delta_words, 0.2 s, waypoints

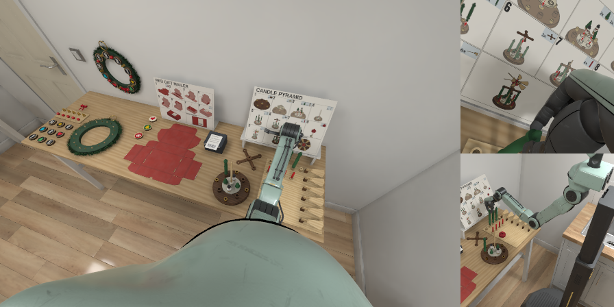R 288 748 604, 0 100 0, 55 0 84, 5, tips 19 37 148, 21 71 150, 8 52 77, -13 50 69. Base. Camera 936, 0 80 60, 100 0 0

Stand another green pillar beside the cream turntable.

R left 29 up 12 near 3 close 5t502519494i503483494m500502499r500501498
